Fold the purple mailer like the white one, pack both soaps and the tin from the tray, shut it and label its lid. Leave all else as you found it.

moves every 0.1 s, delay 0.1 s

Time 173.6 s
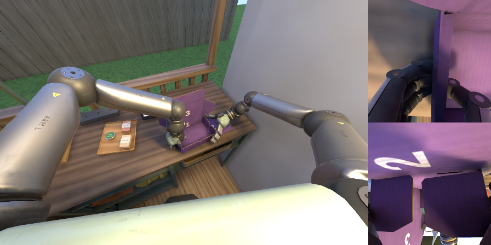C553 R528655357417550474530501405126t500405632i523591635m500593634r477592634e608583310 L485661336494599512592501539005t500520643i523498646m500498643r477501645e427553319 E493553

Lt500501500i500499500m500500499r500499500
Lm500499500
Rt500505503 Lt500501499i500500499m500499499r500500499
Lt500501500i500500499m500499500r500501499
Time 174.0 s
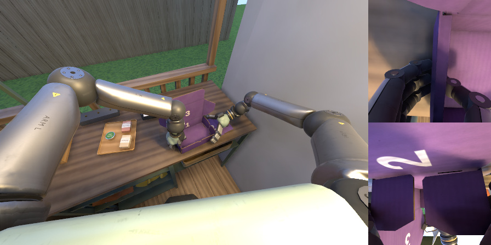C553 R528655357417550474530501405126t500406633i523591635m500592635r477592634e608583310 L485661336494599512592501540009t500522643i523495647m500496643r477497646e427553319 E493553

Lt500504500i500497499m500496500r500498499
Rt500503502 Lt500507501i500492499m500488502r500492499
Li500488499m500483502r500487499
Lt500504502i500485500m500487503r500483500
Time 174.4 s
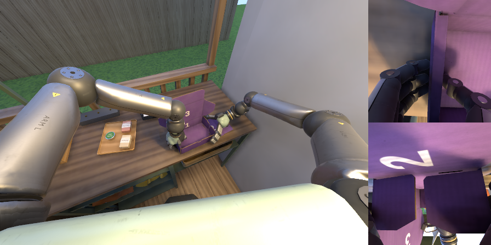C553 R528656357417550474530501405126t500408634i523591635m500592635r477592634e608583310 L485661336494599513592500540020t500526643i523490646m500489644r477491646e427553319 E493553

Rt500501501 Lm500494502r500484500
Rm500501500 Lt500500501i500495500r500493501
Rt500499499 L499498499t500499501r500499501
Rt500499499 L499492499t500498500i500501500
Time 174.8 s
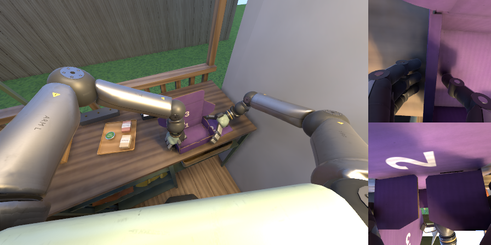C553 R528656357418550473531500405126t500409635i523591635m500592635r477592634e608583310 L485661336495599513592500540032t500529645i523478646m500479646r477476646e427553319 E493553

Rt500498498 L499486498t500497500r500502500
Rt500497498 L500484496501500498500t500497500
L500483494502499496500t500496500r500501500
L500482492503499494500m500499500e481483495
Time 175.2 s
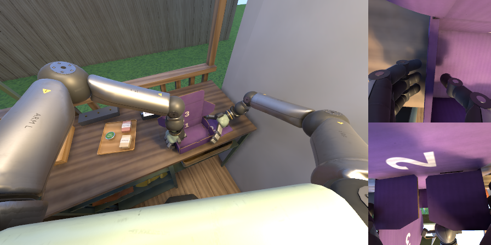C553 R528656357418550473531500405126t500407633i523591635m500593635r477592634e608583310 L485655335496599514592498540029t500526645i523479646m500480646r477478646e425550319 E493553

L501482490504499492500t500497500
L502481489504498491500
L501484491503498493500
L500492495
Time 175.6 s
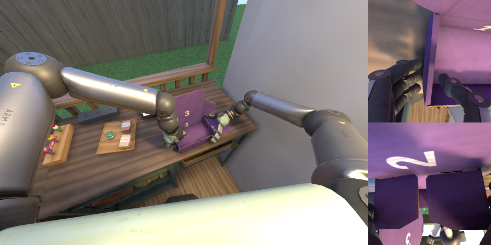C553 R528654357418550473531501405126t500406633i523591635m500593635r477592634e608582310 L486645332507598519589485542027t500523645i523479646m500479646r477479646e416544317 E493553

L500499498500500499500
hold
hold
Lt500515500i500507501m500509500r500508501
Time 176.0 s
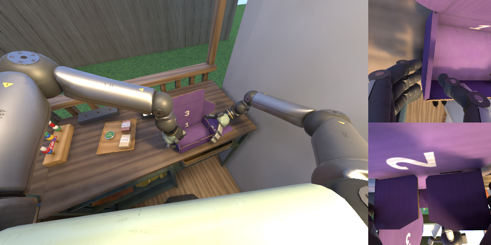C553 R528654357418550473531500405126t500406633i523591635m500593635r477592634e608582310 L487644331509598520589483542026t500523645i523479646m500479646r477479646e414543316 E493553

Lm500516494
Li500508501m500516494r500509501
Li500509499m500516493r500509499
Li500507499m500515492r500506499
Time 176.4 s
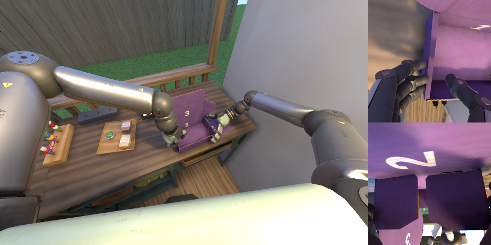C553 R528654357418550473531500405126t500406633i523591635m500593635r477592634e608582310 L487644331509598520589483542025t500535645i523486647m500493642r477487648e414543316 E493553

Lm500514491
Lm500514491
Lm500513490r500503499
Lm500512489r500504499
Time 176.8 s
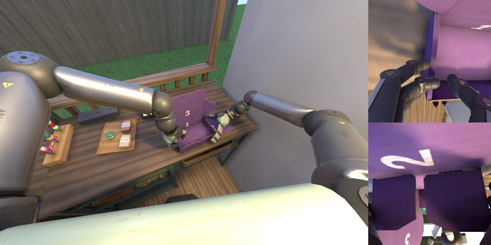C553 R528654357418550473531500405126t500406632i523591635m500593635r477592634e608582310 L487644331509598520589483542010t500537645i523492646m500510632r477491647e414543316 E493553

Lm500509490r500505498
Lm500506492r500505498
Lm500504493
Lm500502494r500503499
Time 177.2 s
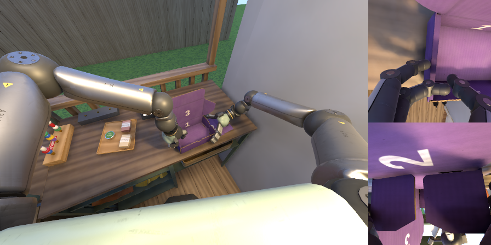C553 R528654357418550473531500405126t500405632i523591635m500593635r477592634e608582310 L487644331509598520589483542000t500537645i523492646m500520621r477493646e414543316 E493553

Lm500501494r500502500
Rt500501501 Lr500500501
Lm500501494r500498501
Lm500501494r500498500
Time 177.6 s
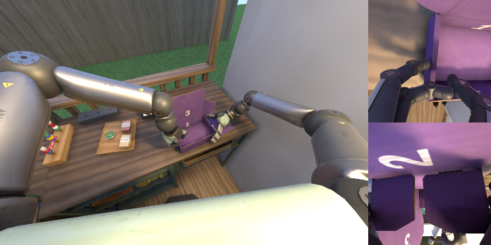C553 R528654357418550473531500405126t500405632i523591635m500593635r477592634e608582310 L487644331509598520589483542000t500537645i523492646m500522614r477493647e414543316 E493553

Lm500501494r500497500
Lm500500494r500498499
Lm500500494r500500499
Rt500501500 Lm500499495r500501500
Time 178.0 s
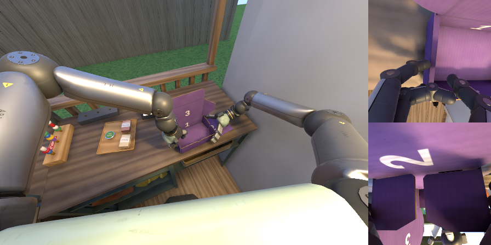C553 R528654357418550473531500405126t500406633i523591635m500593635r477592634e608582310 L487644331509598520589483542000t500537645i523492646m500523606r477490647e414543316 E493553

Lm500499495
Lm500499495r500501500
Lm500499495r500501500
hold
Rt500499500
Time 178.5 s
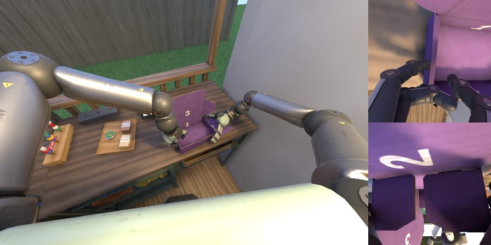C553 R528654357418550473531500405126t500407633i523591635m500593635r477592634e608582310 L487644331509598520589483542000t500537645i523492646m500522598r477491647e414543316 E493553

hold
L499502499500500501500r500501500
L499507499498500504500r500502499
L500511499497500507500r500501500
L501511500497499508500
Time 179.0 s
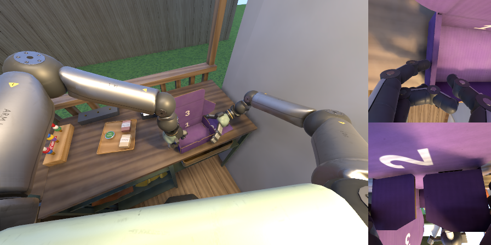C553 R528654357418550473531500405126t500405632i523591635m500593635r477592634e609582310 L487646331505598518590488543000t500537645i523492646m500521597r477492646e416543317 E493553

L501510500497499507500
L501509499497500506500
L500507499498500504500
hold
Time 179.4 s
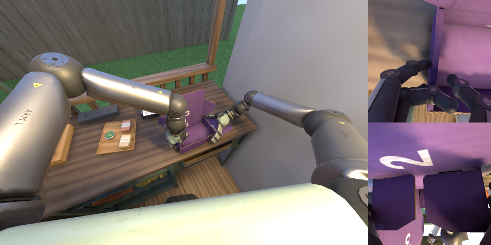C553 R528654357418550473531500405126t500405632i523591635m500593635r477592634e608582310 L487650331495599513590499543000t500537645i523492646m500521597r477492647e425545319 E493553

hold
Lt500497500i500504498r500504497
Lt500482500i500507495r500506495
Lt500476496r500502498
Rt500501500 Lt500472491i500507495r500506496
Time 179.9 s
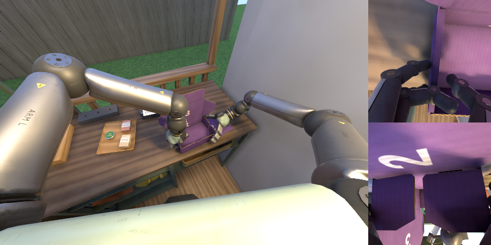C553 R528654357418550473531500405126t500405632i523591635m500593635r477592634e608582310 L487650331494599513590500544000t500534645i523494645m500521597r477494645e427545319 E493553

Rm500499499 Lt500473489i500508495r500508495
Lt500474487i500511494r500511493
Lt500474485i500514493r500514492
Rm500501500 Lt500474484i500514493
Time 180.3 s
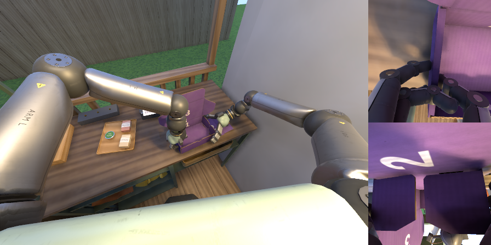C553 R528654357418550473531500405126t500406632i523591635m500592635r477592634e608582310 L487650331494599513590500544000t500516642i523495643m500521597r477495643e427545319 E493553

hold
Li500514493
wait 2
L500503499499499501500
L500505499499499503500
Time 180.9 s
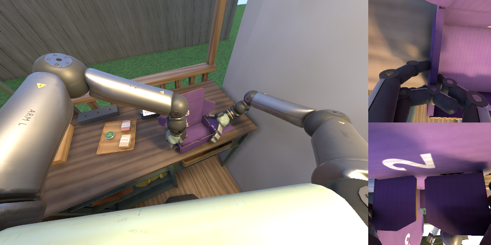C553 R528654357418550473531500405126t500406632i523591635m500593634r477592634e608582310 L487650331494599513590500544000t500515642i523494643m500521597r477494643e427545319 E493553

L500506499499500503500
L500506499499500502500
L499506499499500501500i500508498m500500501r500509497
Li500511497m500501502r500512496
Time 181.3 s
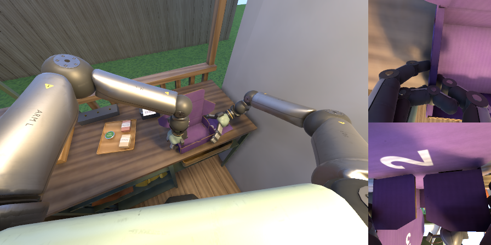C553 R528654357418550473531501405126t500406632i523591635m500593635r477592634e608582310 L487651332490599511590504544000t500515641i523494643m500521596r477494643e431546320 E493553

Lm500502503
Li500513495
Li500514493m500503503r500514493
L499508499i500515492r500515492
L499509499
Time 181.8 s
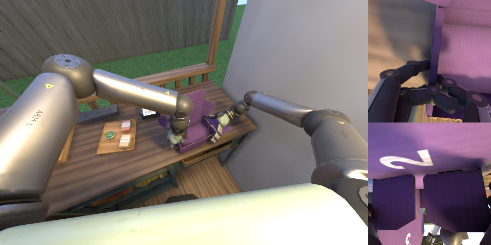C553 R528654357418550473531501405126t500406632i523591635m500593635r477592634e608582310 L487651332490599511590504544000t500515641i523494644m500523598r477493644e431546320 E493553

L499511499
L499512499
hold
Li500507498m500496502r500507498
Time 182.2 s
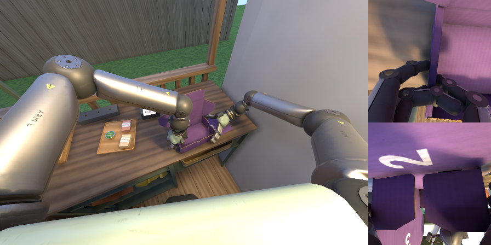C553 R528654357418550473531501405126t500406632i523591635m500593635r477592634e608582311 L487652332490599511590504544000t500514640i523493643m500525596r477493643e431547320 E493553

Li500512496m500493503r500511497
L498511498m500493502
Rt500497498i500504498m500503498r500503498 Li500514494m500493505r500512496
Rt500494495i500508496m500507496r500507496 L497508498i500515492m500494510r500514494
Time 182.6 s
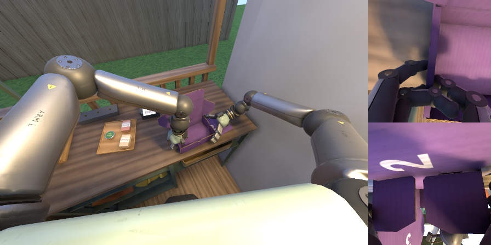C553 R528654357418550473531501405126t500406632i523591635m500593634r477592634e608582311 L487652332490599511589504544000t500511639i523491645m500521592r477490645e431547320 E493553

Rt500492492i500510494m500509494r500510494 L498506498
Rt500493494i500508495r500509494 L499505498
Rr500507495 L499503499500500500500
Rr500505496 L499502499
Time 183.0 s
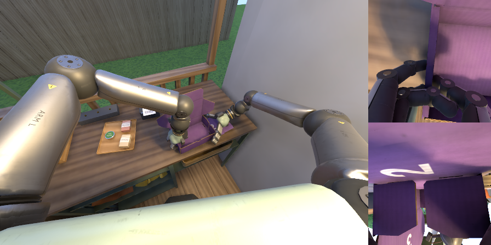C553 R528654357418550473531500405126t500399626i523601629m500600630r477601630e608582310 L487652332489599510589505544000t500511639i523490645m500520593r477490645e431547320 E493553

R500500499 L499501499
R503497501 L499500499
R507493503r500501499
R512490505r500499500
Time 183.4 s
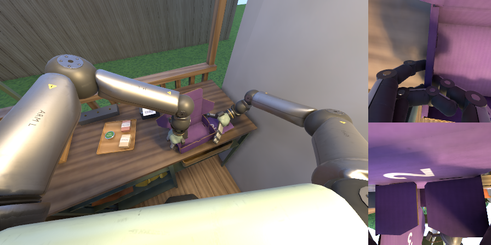C553 R529653358418550473531500405126t500398625i523602628m500600630r477604627e608582310 L487652332489599510589506545000t500510639i523489645m500519595r477489646e432546319 E493553

R515488506r500499501
R517487507502498498500
R516489507505495496500r500501499 L498501499
R515491506510492492500r500499500 L493501501500503500500
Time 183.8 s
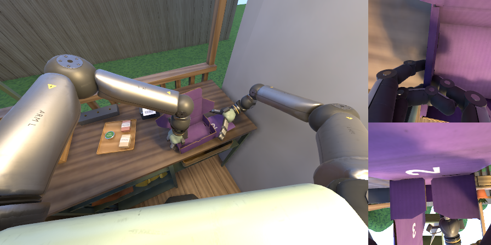C553 R536648361419552473533502406126t500398625i523602628m500600630r477603628e609577311 L487652332489599510589505544000t500510639i523489645m500519595r477489646e432546319 E493553

R513493504514488489500 L487501505500505500500
R513494503516486488500 L484501506501506500500
R512495504517486488500 L483501506501506500500
R513494503517486487500r500503498 L484501506500506500500
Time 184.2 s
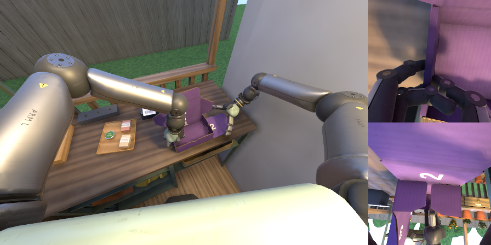C553 R543645363433569473550515415126t500398625i523602628m500600630r477599631e609568314 L482652334490599511592506538000t500510639i523489645m500518596r477489646e428545319 E493553

R514494503517486487500 L484501507500506499500
R514495503517487487500 L484501507501506499500
R513495503517487487500 L484501507501506500500
R513495503517486487500 L485501506500506500500
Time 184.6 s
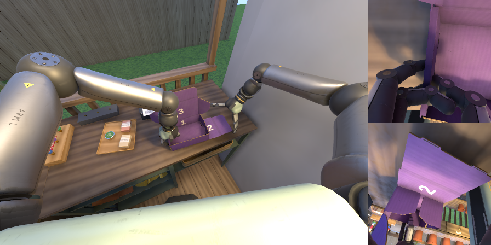C553 R550643365453586482570524433126t500398625i523602628m500600630r477602628e612560313 L476652337491599512596505529000t500510639i523489645m500518596r477489646e421544318 E493553

R513495502517486488500 L486501506500506500500
R512495502517487488500 L491501504
R513495503517487487500 L497501500
R514496503517487487500
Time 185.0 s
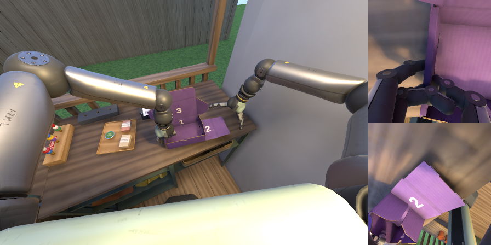C553 R557641367472596498586524456126t500398625i523602628m500600630r477602628e616555309 L471652340492599512597506523000t500510639i523489645m500518596r477489646e417543317 E493553

R512496502515488489500
R506497500509492493500
R501500499
hold
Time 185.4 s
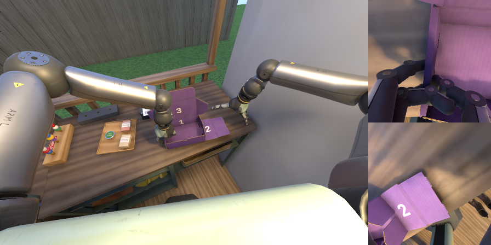C553 R561639369485598512595518473126t500398625i523602628m500600630r477602628e619552306 L471652340491599512597506523000t500510639i523489645m500518596r477489646e416543317 E493553

hold
R499500499 Lt500498497i500495500m500505501r500494500
Lt500521504i500491500m500506499r500491500
R499500499501500500500 Lt500523504i500493498m500506498r500493498
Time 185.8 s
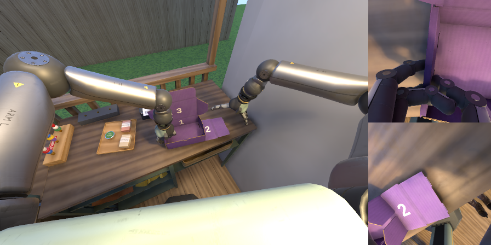C553 R561640369485598512595518473126t500398625i523602628m500600630r477602628e619552306 L471652340492599512597505523000t500510638i523487645m500520596r477486646e416543317 E493553

Lt500525505i500493499m500506499r500493499
Lt500525502i500499500m500501501r500499500
Lt500519501i500502502m500498502r500502501
Lt500513501i500503502m500496502r500504501
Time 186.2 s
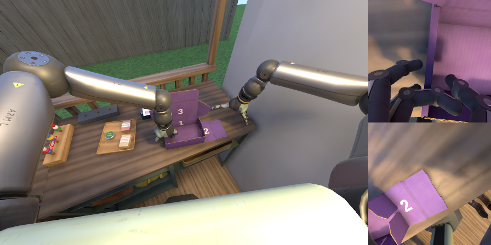C553 R561639369485598513595518473126t500398625i523602628m500600630r477602628e619552306 L471652340492599512597505523000t500537643i523481644m500526596r477480645e416543317 E493553

Lt500507501r500503501
Lt500503501m500497502
Lm500496503
Lm500496503
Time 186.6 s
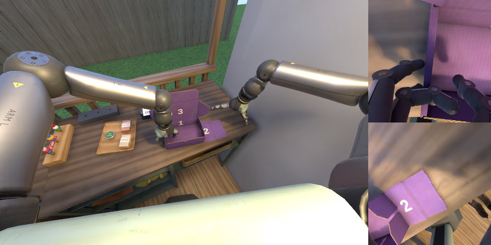C553 R561640369484598513595518473126t500398625i523602628m500600630r477602628e619552306 L471652340492599512597505523007t500547644i523483646m500522597r477483646e416543317 E493553

Lm500496503
L499500499m500498503r500501500
L497494498501499498500m500500504r500502500e492490497
L496487496502498495500m500502503r500503499e485487494
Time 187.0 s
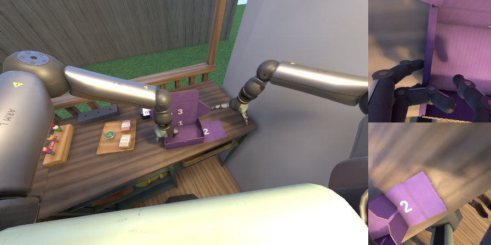C553 R561640369484598513595518473126t500398625i523602628m500600630r477602628e619553306 L471651340492599512597505523010t500547644i523483646m500519598r477483647e416543317 E493553

L496482496502499494500m500503499e478485491
L497480497502500493500m500502497r500501500e476485489
L498478499502500492500r500499500
L499479499502501493500
